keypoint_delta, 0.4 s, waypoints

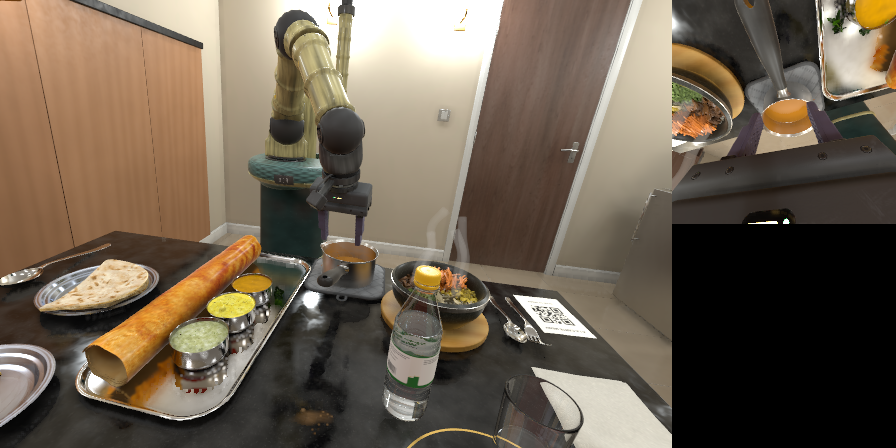R 30 239 628, 9 95 30, -96 0 28, 62. Camera 391, 3 32 95, 100 -8 0

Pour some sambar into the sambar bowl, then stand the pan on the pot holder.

R500492499500501502500501502
